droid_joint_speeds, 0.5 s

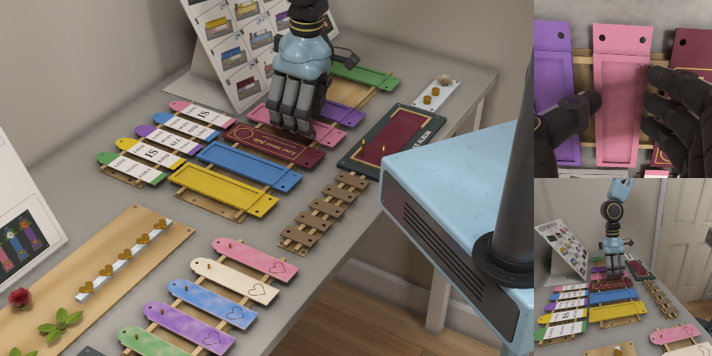R joints 4 39 20 120 -30 26 -83, 595 127 39, -1 0 -100, -54 84 0, 42, tips 0 -34 176, 30 31 178, 0 32 178, -30 32 178. Torso joints 516. Camera -551 719 853, 73 -33 -60, -41 -91 -1

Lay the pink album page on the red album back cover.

[-0.01, 0.01, -0.01, 0.00, -0.01, -0.01, 0.01, 0.88, 0.000, 0.017, -0.003, 0.000, -0.013, -0.002, 0.000, -0.012, -0.001, 0.000, -0.012, -0.002, 0.000]
